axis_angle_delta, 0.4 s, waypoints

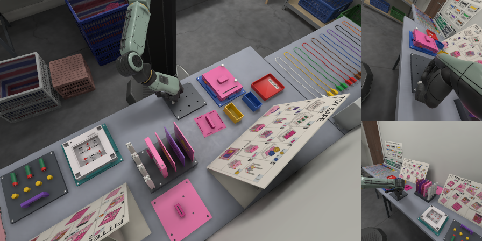R 491 54 19, -1 0 -100, 5 100 0, 6, tips 22 38 129, 24 75 130, 8 52 89, -13 48 80. Base. Camera 988 53 770, -45 5 -89, 9 100 1

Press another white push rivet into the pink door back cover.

position: 0.0 0.1 -0.4; rotation: -0.56 -0.83 0.05 0.2; gripper: 0.5; thumb: 0.0 0.1 0.0; index: 0.0 -0.1 0.0; middle: 0.0 0.0 0.0; ring: 0.0 0.0 -0.1
base: 0.0 0.0 0.0
